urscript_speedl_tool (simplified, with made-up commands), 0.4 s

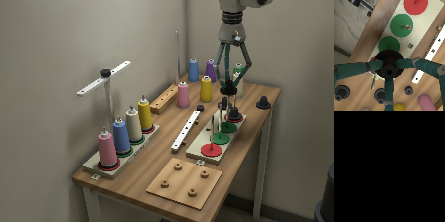R 184 519 1076, 0 100 0, -89 0 46, 22, tips 0 -17 199, 15 9 199, -15 8 199. Base. Camera 714, -2 50 87, 100 4 0

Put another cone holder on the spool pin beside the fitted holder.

speedl(in_tool([0.000, 0.001, 0.072, -0.01, 0.02, 0.00]), a=5)
rq_move(244)
set_thumb([0.000, 0.000, 0.000])
set_index([0.000, 0.000, 0.000])
set_middle([0.000, 0.000, 0.000])
set_base([0.000, 0.000, 0.000])
